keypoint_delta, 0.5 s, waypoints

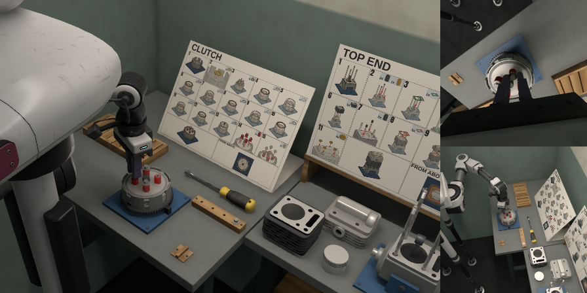R -163 736 881, 0 100 0, -57 0 82, 16. Base. Camera 1643, 4 59 80, 100 -6 0

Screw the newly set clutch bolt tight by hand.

R501499498513500535483500469 B500500500
